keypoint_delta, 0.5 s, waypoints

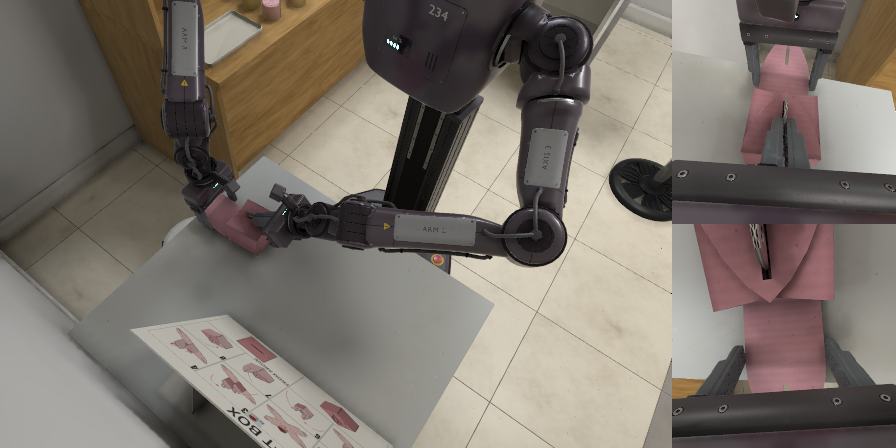R -223 907 587, 11 99 -5, -51 1 -86, 84. L -121 854 532, -69 61 38, 49 0 87, 2. Base. Camera 938, 5 85 52, 100 -6 0

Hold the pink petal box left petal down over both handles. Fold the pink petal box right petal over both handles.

R492477506554483461560481468 L499501500498501495503501502 B500500500
